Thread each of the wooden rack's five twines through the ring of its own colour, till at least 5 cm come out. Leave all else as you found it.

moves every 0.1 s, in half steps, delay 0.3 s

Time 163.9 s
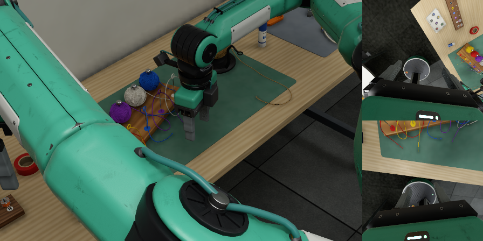C542 R500702477499600500546500589060e568650540 L440630384500600500500500600110e499590314

hold
hold
hold
hold
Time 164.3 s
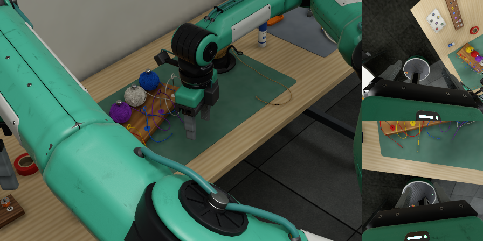C542 R500703477499600500546500589060e568651540 L440630384500600500500500600110e499590314

hold
hold
hold
hold
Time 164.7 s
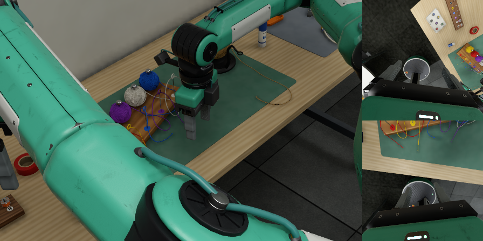C542 R500703477499600500546500589060e568651540 L440630384500600500500500600110e499590314

hold
hold
hold
hold
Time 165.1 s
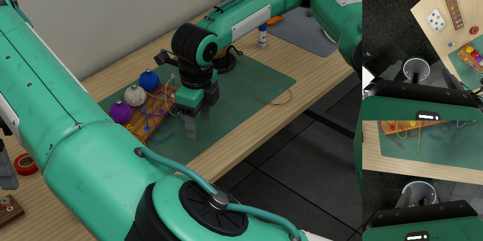C542 R500703477499600500546500589060e568651540 L440630384500600500500500600110e499590314

done
